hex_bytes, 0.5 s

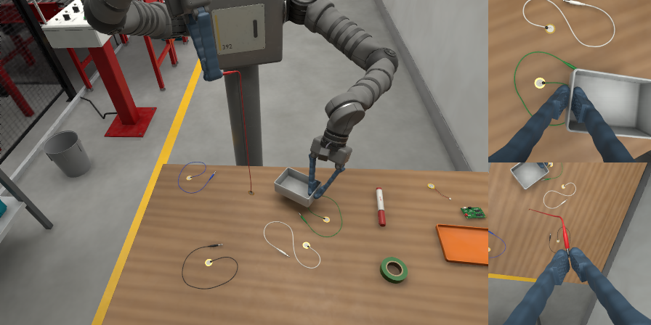R -88 326 564, 18 91 -36, 41 -41 -82, 2. L 153 735 568, -27 91 -33, -77 0 64, 2. Camera 806, -5 72 69, 100 7 0

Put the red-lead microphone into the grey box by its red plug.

800800800800800800FE9A98AC8A80800800800FFF
